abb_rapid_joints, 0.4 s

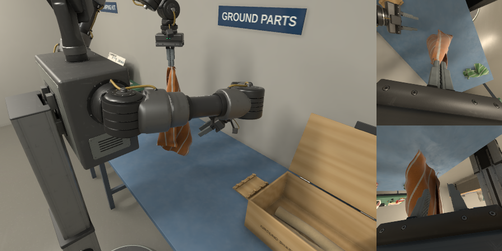R joints 84 18 -99 69 -69 48 11, 498 -67 244, -53 55 -64, -72 -70 0, 40. L joints 150 7 -122 105 -51 52 -126, 436 69 547, 0 0 -100, -69 72 0, 2. Torso joints 914. Base. Camera -119 -760 803, 53 69 -49, 79 -62 -1
T_ROB_R: MoveAbsJ [84.1,18.2,-99.4,69.1,-69.1,48.1,10.6], vmax, fine, tool0;
T_ROB_R: g_MoveTo 40.4;
T_ROB_L: MoveAbsJ [150.2,6.8,-121.6,105.2,-50.7,51.6,-126.1], vmax, fine, tool0;
T_ROB_L: g_MoveTo 1.7;
Set_torso [914.2];
Set_base [0.0,0.0,0.0];

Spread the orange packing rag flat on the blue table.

T_ROB_L: MoveAbsJ [150.2,6.8,-121.6,105.2,-50.7,51.6,-126.2], vmax, fine, tool0;
T_ROB_L: g_MoveTo 0.0;
